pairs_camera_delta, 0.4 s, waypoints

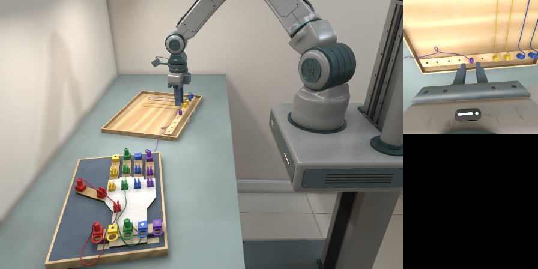R -86 -127 1234, 1 87 49, 23 -48 84, 22. Base. Camera 569, -1 -87 -49

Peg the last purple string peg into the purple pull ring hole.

position x=+1 y=+36 z=+22 rotation rx=+0.3 ry=-0.4 rz=-0.1 | base forward=+0 left=+0 turn_left=+0.0
